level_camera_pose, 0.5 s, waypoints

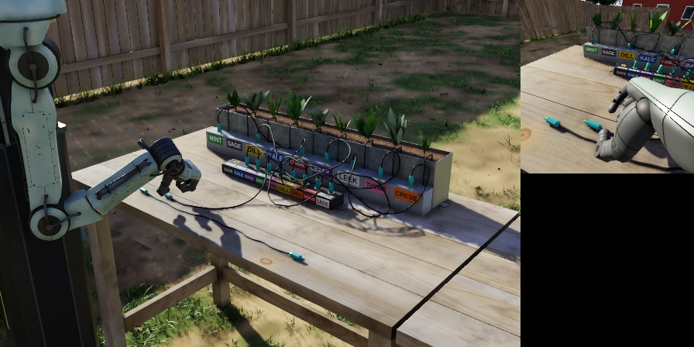R -287 723 1630, -39 86 35, 66 0 75, 22, tips 22 28 129, 23 85 131, 7 52 90, -14 48 79. Base. Camera 760, -1 38 92, 100 3 0
R428681657461586535566500575022t500500500i500500500m500500500r500500500 B500500500

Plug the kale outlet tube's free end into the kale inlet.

R424689661457588518565517574014t500505500i501493500m500500499
